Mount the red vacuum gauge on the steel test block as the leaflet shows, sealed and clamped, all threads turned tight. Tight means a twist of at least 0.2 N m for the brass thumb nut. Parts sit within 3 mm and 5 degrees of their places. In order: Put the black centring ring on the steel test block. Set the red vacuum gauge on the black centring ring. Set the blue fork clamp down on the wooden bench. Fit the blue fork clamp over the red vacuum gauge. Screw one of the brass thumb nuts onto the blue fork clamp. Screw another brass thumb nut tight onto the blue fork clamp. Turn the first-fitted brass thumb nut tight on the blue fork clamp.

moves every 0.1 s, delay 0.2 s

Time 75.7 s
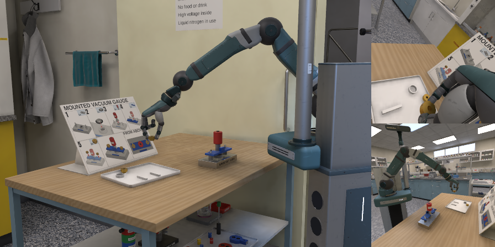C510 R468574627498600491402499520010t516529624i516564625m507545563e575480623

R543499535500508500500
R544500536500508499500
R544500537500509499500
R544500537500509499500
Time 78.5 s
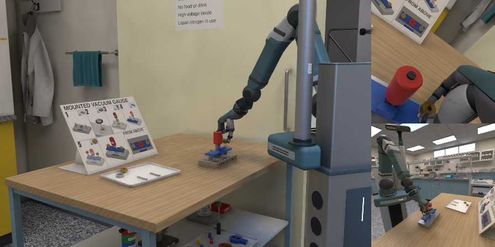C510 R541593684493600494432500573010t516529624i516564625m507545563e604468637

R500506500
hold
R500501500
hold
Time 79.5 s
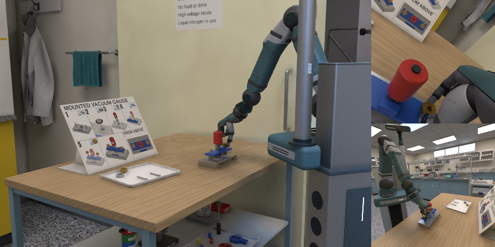C510 R541596684493600494432500573011t516528624i516564625m507545563e601469639

R479500496500496500500t499503499i500501500
R481500480501493500500
R493500474501494501500t508512499
R511500480500498501500t507514499
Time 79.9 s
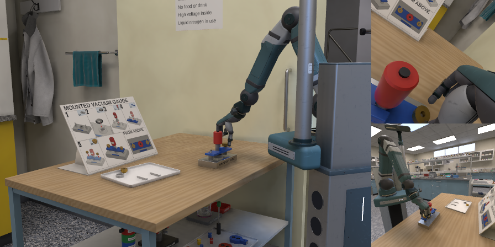C510 R538596687494600493432501573025t509516625i516566625m507545563e600470641

R525500491500502500500t502504500i500501501m500499504
R525499508500506500500t499499500i499502500m500500506
R520501521499508500500i499499500m500500506
R508502527499507499500m500499505
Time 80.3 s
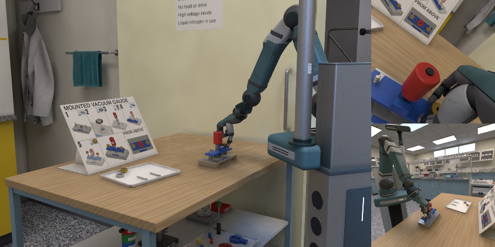C510 R541596680493600494429499571013t517528624i516568626m507544564e602468637

R492500524i500491498
R477500509500497500500i500497499m500500502
R473500493501494500500i500501500m500500502
R482500479501493501500i500502501
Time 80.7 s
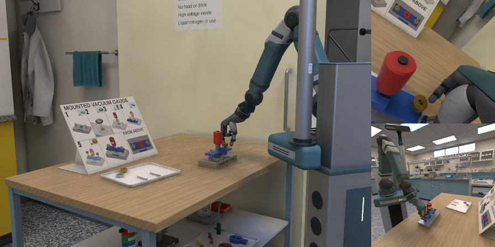C510 R543596688493600494435500576015t515526624i515568625m507543571e602469641

R493501473500494501500t512509501m500500502
R509500479500498500500t511513500
R525500491500502500500t503505500
R527499508500506500500t499500500
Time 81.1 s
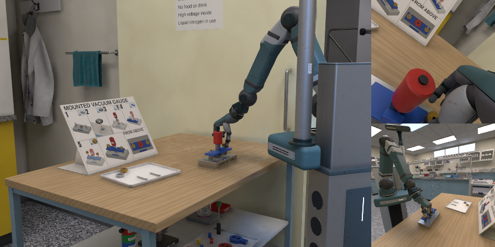C510 R536596682494600494429500570019t513522625i515569626m507543573e599470639

R519501521500508500500
R507501527499507499500i499490499
R492500524i500490498
R477500509500498500500i500497499m500500501
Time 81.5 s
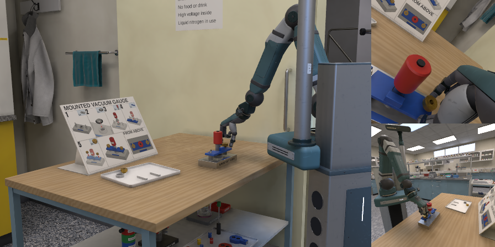C510 R544596683493600494433500574018t516526625i515575626m507543573e603468638

R473501493501494500500i500501500
R482500479501492500500
R493500473500494501500t512509500
R509500480500498501500t511512499
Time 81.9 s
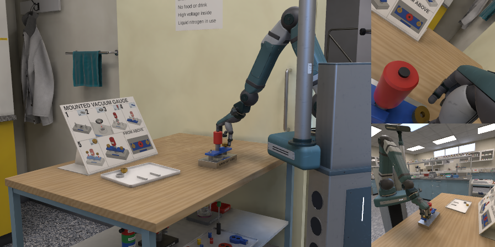C510 R538596687494600494432501573022t505518624i515567625m507543574e600470641

R525500491500502500500t503505499
R526500508500506500500t499500500
R519501521500508500500
R507501526499507500500i499490498
